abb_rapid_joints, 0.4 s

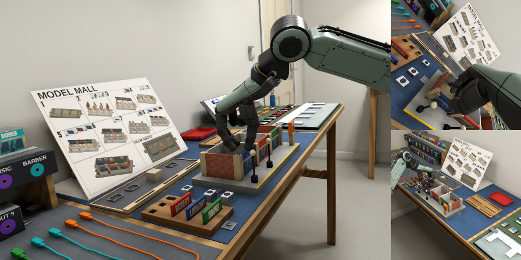R joints -11 5 108 -30 -83 22, 589 -5 94, -4 -24 -97, 94 -35 5, 16, tips 19 38 149, 31 73 150, 8 73 150, -13 48 79. Torso joints 756. Base. Camera 523 670 281, 24 -95 -21, -97 -23 -10
MoveAbsJ [-10.7,5.3,107.7,-29.7,-83.2,22.2], vmax, fine, tool0;
g_MoveTo 16.1;
Set_thumb [19.4,38.2,149.1];
Set_index [30.5,73.4,150.3];
Set_middle [8.0,73.4,149.7];
Set_ring [-13.3,48.0,79.3];
Set_torso [756.0];
Set_base [0.0,0.0,0.0];

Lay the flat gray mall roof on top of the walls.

MoveAbsJ [-7.5,16.0,97.8,-23.3,-81.5,20.2], vmax, fine, tool0;
g_MoveTo 37.9;
Set_thumb [19.5,27.2,149.0];
Set_index [30.5,85.1,150.3];
Set_middle [8.0,85.1,149.7];
Set_ring [-13.3,48.0,79.5];
